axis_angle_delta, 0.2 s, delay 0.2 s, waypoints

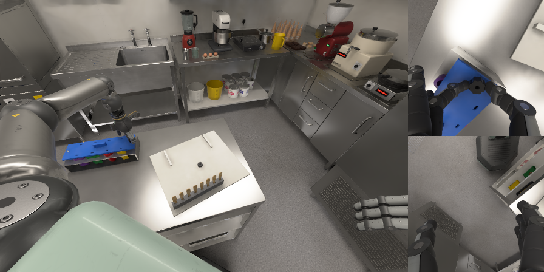R 378 -303 367, 0 0 -100, 0 100 0, 126, tips 0 -75 145, 23 74 147, 0 74 147, -23 74 147. L 474 633 108, -1 0 -100, -33 -94 0, 23, tips 0 23 145, 23 -88 141, 0 -17 146, -23 -79 144. Base. Head 25 47. Camera 126 36 752, 61 29 -74, 43 -90 0

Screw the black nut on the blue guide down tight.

right position: 0.0 0.0 0.0; rotation: 0.75 -0.66 -0.05 0.1
left position: 0.2 -0.1 0.1; rotation: -0.01 0.00 -1.00 41.7; gripper: 0.7; thumb: 0.0 -1.4 -0.6; index: 0.0 0.3 0.1; middle: 0.0 2.2 -1.0; ring: 0.0 0.1 0.0
base: 0.0 0.0 0.0
head: -0.1 0.0
